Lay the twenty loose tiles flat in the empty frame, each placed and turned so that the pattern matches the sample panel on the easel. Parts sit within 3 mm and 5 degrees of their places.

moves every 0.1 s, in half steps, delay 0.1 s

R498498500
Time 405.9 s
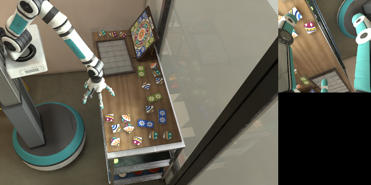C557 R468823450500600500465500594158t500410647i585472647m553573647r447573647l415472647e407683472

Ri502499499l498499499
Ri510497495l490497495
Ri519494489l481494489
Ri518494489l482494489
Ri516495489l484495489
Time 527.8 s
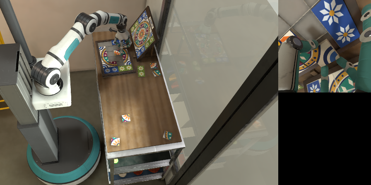C557 R503872599511599502597489524054t500466647i600468639m521529646r479528646l400468639e448758523

hold
hold
hold
R498506498
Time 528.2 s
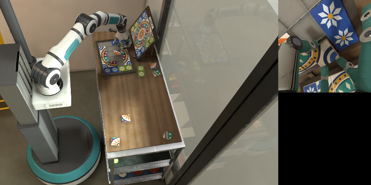C557 R502873599511599502596489525054t500466647i600468639m521529646r479528646l400468639e448759523

R498516498t500504499m500498500r501497499
R498518498500498500500t500501500m500499500r500499500
R498510498t500499500m500501500r500501500
R498502498r499501500
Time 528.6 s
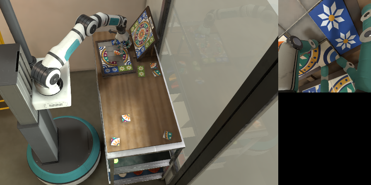C557 R502876599510599502596489525056t500465647i600468639m521529647r479529647l400468639e448761524

Rt500499500m501501500r499501500
Rm501501500r499501500
Rt500497500i501500499m502502500r498502500l499500499
Rt500495500i503499498m502502500r498502500l497499498
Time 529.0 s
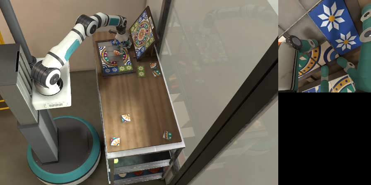C557 R502876599510599502596489525059t500464647i600468639m522531647r478530647l400468639e448761524

Rm501501500
Rt500496500
hold
hold
R498490496
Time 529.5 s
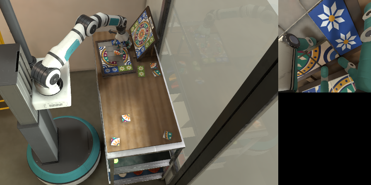C557 R502876599510599502596489525064t500459647i603467637m523532647r477532647l397467638e448761524

R498484496t500499500
R496476494504492502500t500501500i504499497l496498497
R493474492510480503500i506498495l493497495
R491474487519466507500i507498494l492497494
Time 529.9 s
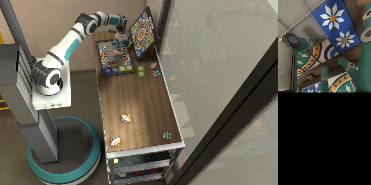C557 R502873599509599505595490529064t500459647i605466636m523532647r477532647l395466636e448758523

R489478481523454510500i506498495l494498495
R490482479525450514500i504498496
R491486483523452514500i503499498l498499498
R493490488517464511500
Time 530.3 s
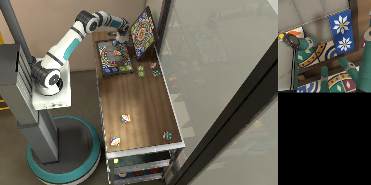C557 R499869596495597524580490560064t500460647i612464630m523532647r477532647l388464630e452748516

R493492492509476507500
R496496494504488506500m501501500
hold
hold
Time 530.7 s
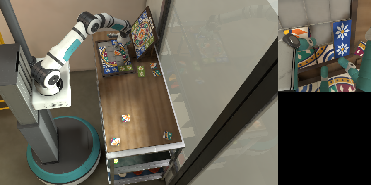C557 R498869595488596527573490568064t500460647i613463629m523532647r477532647l388463630e454748514

hold
B500501500
B500507500
B500517500
B500529500
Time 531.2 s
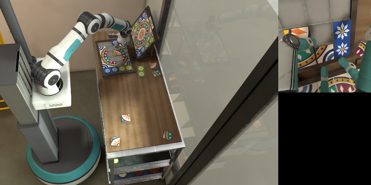C557 R498868596488595527573490568065t500460647i613463629m524533647r477532647l388463630e453748517

B500539500
B500547500
B501552500
B501554500
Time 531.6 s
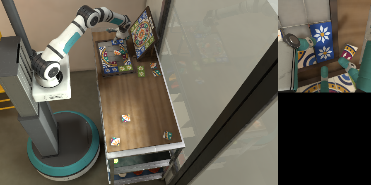C557 R495869614488596527573490568065t500460647i613463629m524533647r477532647l388463629e450748536

R500496496 B500554500
B500551500
B500544500
B500535500
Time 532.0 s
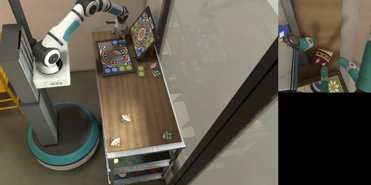C557 R491869636488596527573490568065t500460647i613463629m524533647r477532647l388463629e446748557

B500525500
B500513500
hold
hold
